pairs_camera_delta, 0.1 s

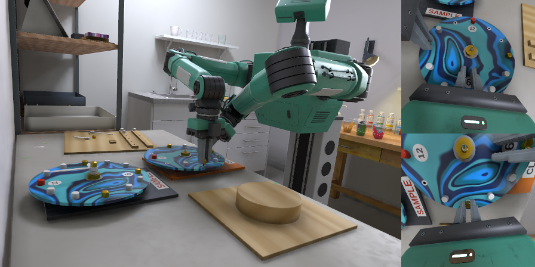R 10 74 829, -7 98 19, 76 -7 65, 12. L 4 57 950, -65 73 -21, -51 -21 84, 13. Base. Camera 292, 8 -98 -19

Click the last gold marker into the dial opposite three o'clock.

R: position x=-1 y=+7 z=+1 rotation rx=+0.0 ry=+0.0 rz=-0.1 grip=-12 | L: position x=+0 y=+12 z=+1 rotation rx=+0.4 ry=+0.5 rz=-1.5 grip=+1 | base forward=+0 left=+0 turn_left=+0.0
